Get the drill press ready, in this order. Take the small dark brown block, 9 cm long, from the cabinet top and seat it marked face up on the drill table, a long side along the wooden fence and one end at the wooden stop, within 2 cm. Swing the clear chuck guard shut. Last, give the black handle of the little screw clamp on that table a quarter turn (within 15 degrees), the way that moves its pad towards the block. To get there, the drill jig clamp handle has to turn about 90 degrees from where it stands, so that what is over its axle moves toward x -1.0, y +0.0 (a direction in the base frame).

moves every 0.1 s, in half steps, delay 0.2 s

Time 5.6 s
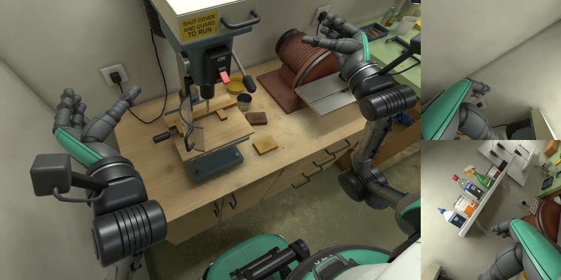C558 R564567366425496566566502575096t515488623i521606624m504606625r487607622l472604602e614647304 L457559309508497600598483491096t515512623i521394624m504394625r487393622l472396602e456634229

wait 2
Ri501500500r500489501l500498501
Ri502500500m501500500r500458494l502476507
Ri502500500m502500500r502437467l506446496
Rm502500500r503449447l507439468
Rr502476457l505461455
Rl501489465
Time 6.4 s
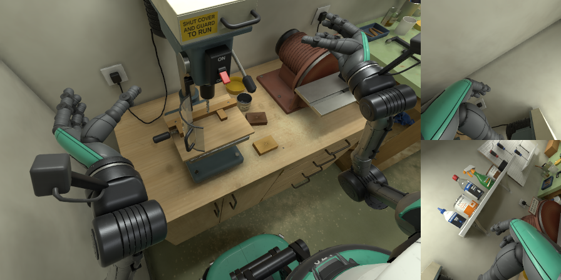C558 R564567366425496566566502575096t515488623i523605624m505606625r488563614l474577609e614647304 L457559309508497600598483491096t515512623i521394624m504394625r487393622l472396602e456634229

Rr500500496l500501484
Ri501498501r500501495
R500506502500498498500t500506501i500492501m500494500l501500497
R500518506500496494500t500511501i500493501m500489500
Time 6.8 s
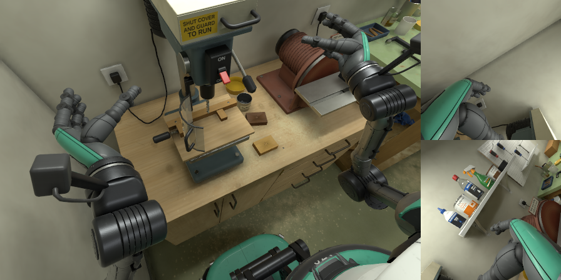C558 R564567366425496566566502575096t515488623i523606624m506606625r490539571l478539563e614647304 L457559309508497600598483491096t515512623i521394624m504394625r487393622l472396602e456634229

R500540512498494488500t500508501i500495500m500495500
R501562518495490482500t500505500i500497500m500495500
R499580524493486478500t500505501i500497500r500500499l500500499e561518462
R499592528493484474500t500512501i500494501m500494500r500500497l500500498e571514460
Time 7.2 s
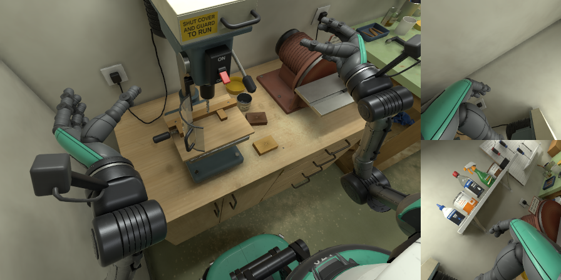C558 R564571367423500564564500577086t515497624i523598625m506598625r490540567l479539560e618648302 L457559309508497600598483491096t515512623i521394624m504394625r487393622l472396602e456634229

R499598530493482470500t500502500i500499500m500499500r500500499l500500499e569508462
R497598530493482470500t500496500i500501500r500500501e563500466
R497598530493482470500t500493499l500500501e559494474
R497598530493482472500e553488482
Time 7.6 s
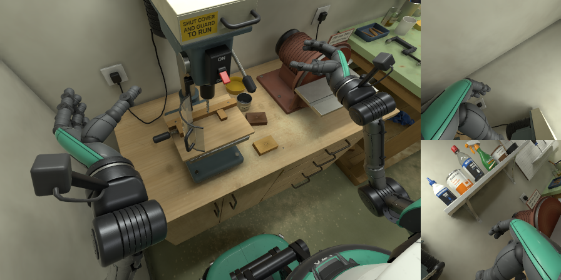C558 R563588372419515556556494583074t515505625i523593626m506594625r490540565l479539559e631651294 L457559309508497600598483491096t515512623i521394624m504394625r487393622l472396602e456634229

R497600530493482472500e548484490
R497598530493482470500e542480497
R495598530493482470500e536476505
R495598530493482472500e530476511
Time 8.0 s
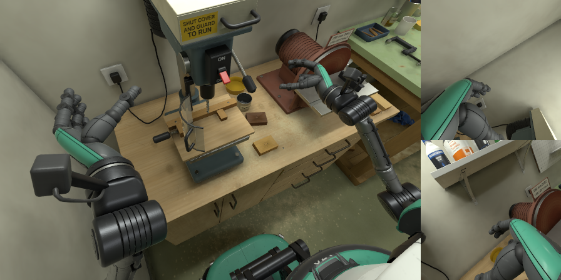C558 R562613379417538542540487591082t515498624i523595626m506595625r490540566l478539560e642649289 L457559309508497600598483491096t515512623i521394624m504394625r487393622l472396602e456634229

R495598530493484472500e523476517
R495598532493484470500
R495598532493482470500
R493598530493482470500
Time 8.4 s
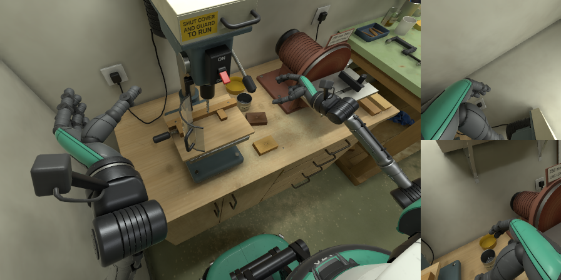C558 R561635384423557529525485596082t515498624i523595626m506595625r490540566l478539560e649644291 L457559309508497600598483491096t515512623i521394624m504394625r487393622l472396602e456634229

R493598530495482470500
R493598530495482470500
R493594530493484472500
R491586526493486476500
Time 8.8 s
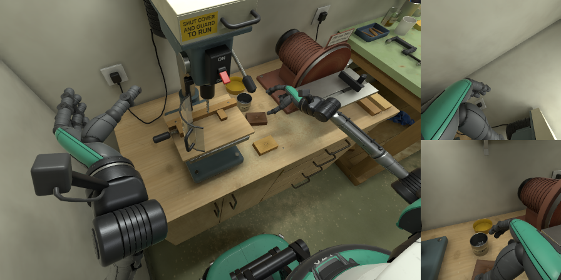C558 R561655390432572517510486598082t515498624i523595626m506595625r490540566l478539560e648640297 L457559309508497600598483491096t515512623i521394624m504394625r487393622l472396602e456634229

R493566520495488480500
R494544512498492486500
R498522506500496492500 L500498498
hold
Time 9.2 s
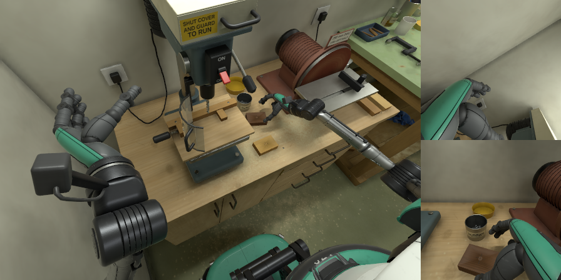C558 R560676396447585505495491599082t515498624i523595626m506595625r490540566l478539560e642639304 L457559310508497600598483492096t515512623i521394624m504394625r487393622l472396602e456634229

hold
hold
R500502500
R500512500
R502524498
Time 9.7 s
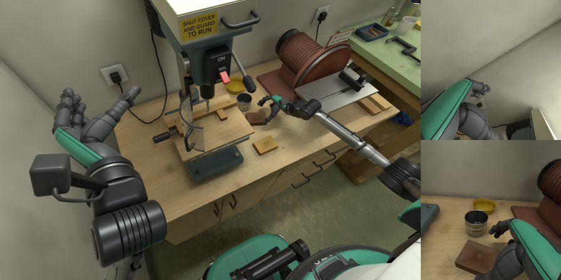C558 R560679396450586504493491599082t515498624i523595626m506595625r490540566l478539560e640639304 L457559309508497600598483491096t515512623i521394624m504394625r487393622l472396602e456634229

R504536498500498502500
R502542500
R502538500
R500528500
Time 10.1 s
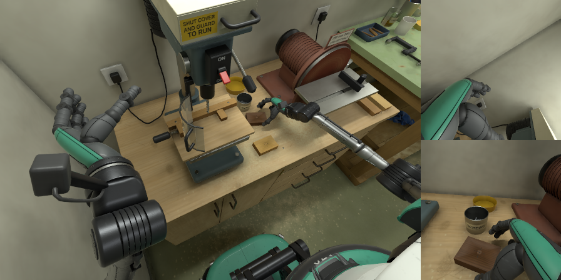C558 R560683396450586504493491599082t515498624i523595626m506595625r490540566l478539560e640640304 L457559309508497600598483491096t515512623i521394624m504394625r487393622l472396602e456634229

R500514500
hold
hold
hold
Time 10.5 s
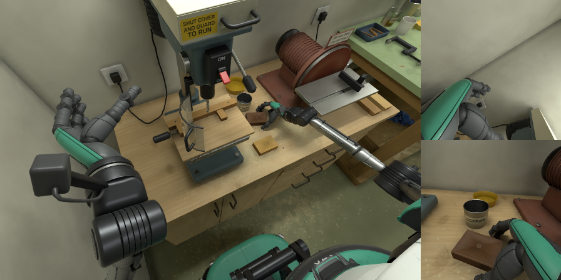C558 R560689396449586503492491599082t516498624i523595626m506595625r490540566l478539560e638641303 L457559309508497600598483491096t515512623i521394624m504394625r487393622l472396602e456634229

Rt499507500i500496500m500495500
hold
Rm500495500
Rt498507501i500497500m500495500
Rt498507501i500497500m500495500
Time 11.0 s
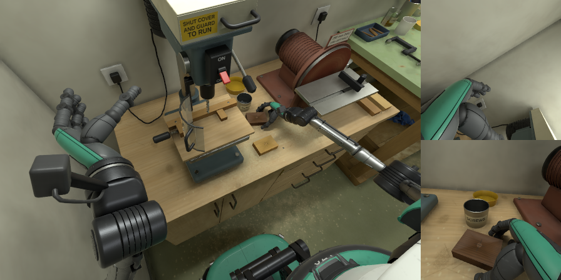C558 R560690396449586503492492599075t517501624i523592626m506591625r490540566l478539560e638641303 L457559309508497600598483491096t515512623i521394624m504394625r487393622l472396602e456634229

Ri500497500m500495500
R500506500t498505500i500496500m500495500
Rm500495500
Rt498504500i500496500m500495500
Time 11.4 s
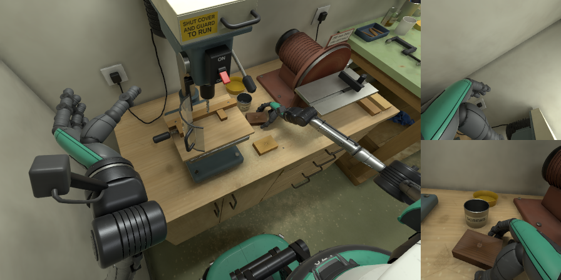C558 R560689396449586503492492599068t517504625i523588626m506585625r490540566l478539560e638641303 L457559309508497600598483491096t515512623i521394624m504394625r487393622l472396602e456634229

Rt498505500i500496500m500495500
Rt498506500i500496500m500495500
Ri500496500m500495500
Rt497506500i500496500m500495500
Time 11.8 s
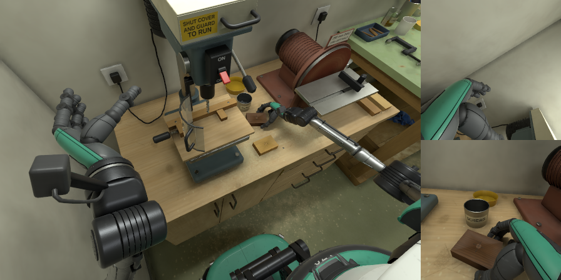C558 R560690396449586503492492599062t517504624i523583626m506580625r490540566l478539560e638641303 L457559309508497600598483491096t515512623i521394624m504394625r487393622l472396602e456634229

Rt497502500i500495500m501500500
Rt497501500i500495500
Rt497503500i500499499m500498499
R500504500500500498500t498517499i500494499m500492498r500501498l501500499
Rt499531496i499488498m499486496r500500497l501500497
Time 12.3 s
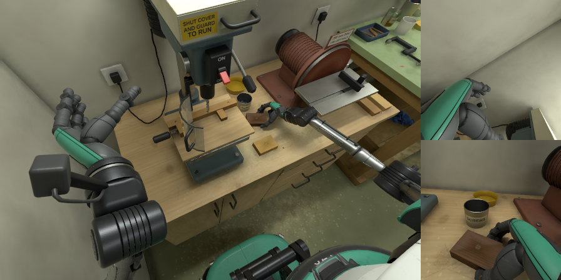C558 R560690396449586503492491599058t518505624i523579626m507578626r490540566l478539560e638641303 L457559309508497600598483491096t515512623i521394624m504394625r487393622l472396602e456634229

Rt500540493i499483497m499483495
Rm499483495r500500497l501500497
Rt500539492i499481497m500481495r500500497l501500497
Rr500500497
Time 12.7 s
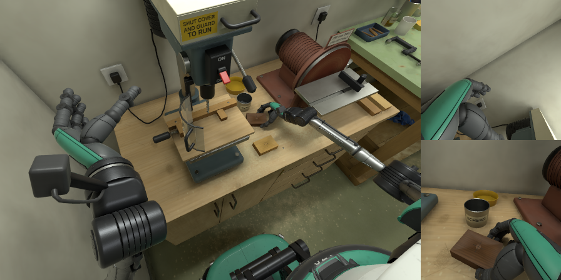C558 R560690396449586503492492599054t518508624i523578625m506576625r490540564l479539557e638641303 L457559309508497600598483491096t515512623i521394624m504394625r487393622l472396602e456634229

Rm500481494r500500497l500500498
Rr500501497l500500498
hold
R502498500
R502488498i498482496r500501498l500501499
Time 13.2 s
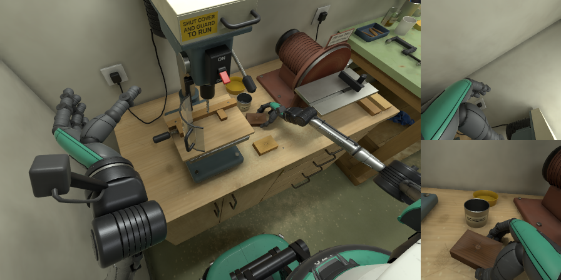C558 R560690396449586503492492599054t518508625i524577626m507576625r490540559l479539553e638641303 L457559309508497600598483491096t515512623i521394624m504394625r487393622l472396602e456634229

R502470496
R504448492
R504444492t503539491r499501499l500501499e524482503
R504456494
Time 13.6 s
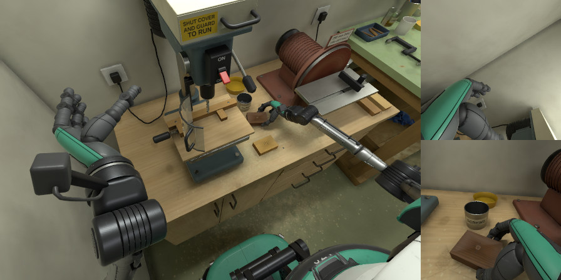C558 R561686395450586503492492599054t516508625i524577625m507576625r490541557l479540552e639641303 L457559310508497600598483491096t515512623i521394624m504394625r487393622l472396602e456634229

R500474496
R500488498t503539492r500502499l500501499
hold
hold
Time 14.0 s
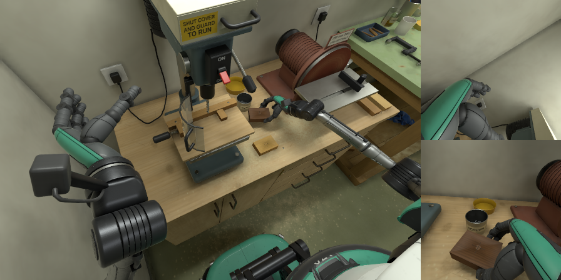C558 R561678394450586503492491599054t516508624i524577625m507576625r490542556l478541551e643638304 L457559309508497600598483491096t515512623i521394624m504394625r487393622l472396602e456634229

hold
R500488494 L498498488498506506500t500495501i500505501m500506500r500506500l500504502
R499476484500496502500 L493498478496514512500t500489501i500511501m500511500r500511500l500508504
R499452470500494502500 L487498466495520518500t500489501i500512501m500512500r500512500l500508504
R499432458500492500500t504539492i498482496 L485496461495524524500t500487500i500512500m500512500r500512500
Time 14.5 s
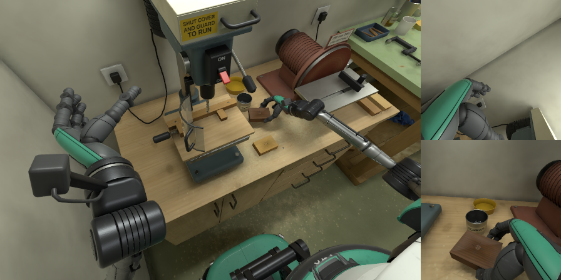C558 R561677394450586503492492599054t517508624i524577625m507576625r490543556l478542550e643638304 L457559309510497599598484490096t515511623i521396625m504395625r487395622l472397603e456634228

R498416450500490500500 L489498458495524526500t500488500i500511500m500512500r500512500l501506503
R498410444498488500500 L491500460495524526500t500488500i500511500m500512500r500512500l501510503
R496408442498486500500 L495502464497524526500t500487500i500511500m500512500r500512500l500514502
R496406442500486502500 L497502468499524528500t500496500i500501500m500501500r500505500l500509501
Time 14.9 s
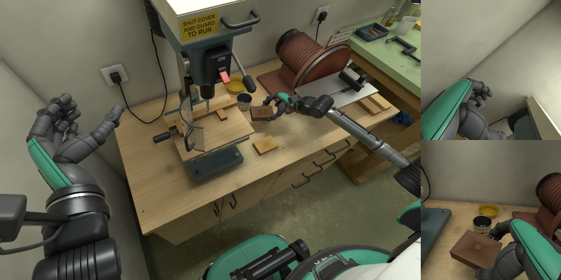C558 R561664386449586501487491599054t518507624i524577625m507575625r490543556l478542550e650634302 L455559301526504597597499474068t515495624i521412626m504411625r488411622l472405607e456637218

R492408440498486502500 L499506472499524528500t501484498i500507499m500503499r500505500l500507500
R484412437498486500500 L501508474499522530500t500499500i500504500m500504500r500503500l500501500
R472418435498484500500e505474516 L503512478501522530500t500498500m500505500l500503500
R460426435498484502500 L505514480501522530500t500499500m500501500r500502500l500502500
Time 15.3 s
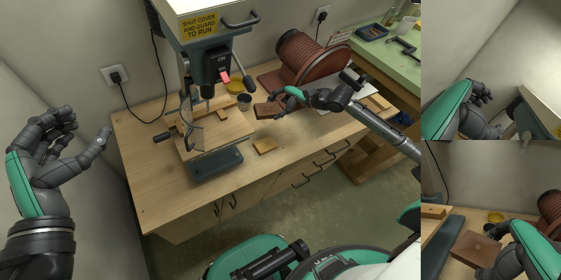C558 R560645374448586496478492597054t518507624i524577625m507575625r490543556l478542550e657627303 L455560294541512591589518458049t515483624i521420625m504419625r488421622l473419609e459641212

R446442438498484502500 L505518484501520530500t501483497i500508499m500503499
R432460438500484502500 L510522488501518532500t500501500i500501500m500501500
R420480447500484500500 L512524492501518532500i500499500
R414496453498486500500 L512528496501518532500
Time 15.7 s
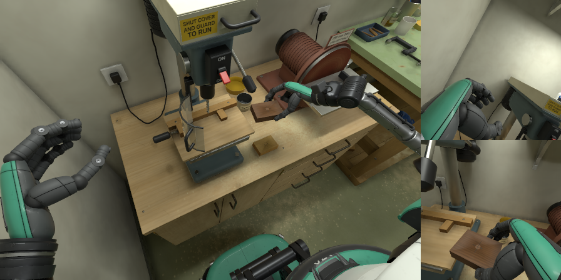C558 R552630360449585490468492594054t518507624i524577625m507575625r490543556l478542550e655624306 L456564289550522584575537445037t516476624i521426625m504423625r488424622l473422609e461644210

R412506457498488502500 L512532498501518532500
R413512459500488502500 L514534500503516532500
R415514463500490502500 L514536504503516532500
R419516469500490502500 L516538507503514534500
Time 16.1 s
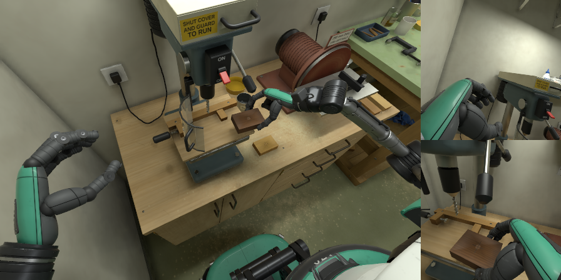C558 R534628349450585484458493591054t518507624i524577625m507575625r490543556l478542550e641629313 L459570288554534577557553437041t515481624i521425625m504424625r488424622l473422609e464646209

R431522482 L516542511501514534500
R446528494 L517546515501514534500
R462524499 L517546517501512534500
R476518501 L515548520503510536500
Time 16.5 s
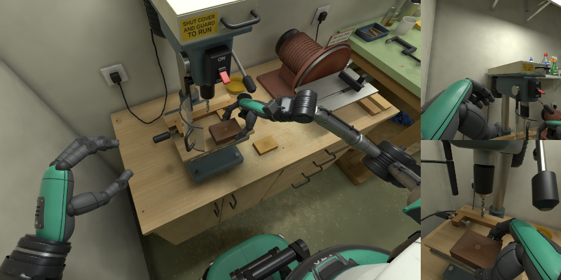C558 R517632343451585480452492587054t518507624i524577625m507575625r490543556l478542550e627633315 L462579289552545572535566433042t515481624i521425625m504424625r488424622l473422609e468649208

R488510500 L515552524503510536500
R496504502500500500500 L515554527501510534500
L515556529499510534500
L513558534501510536500
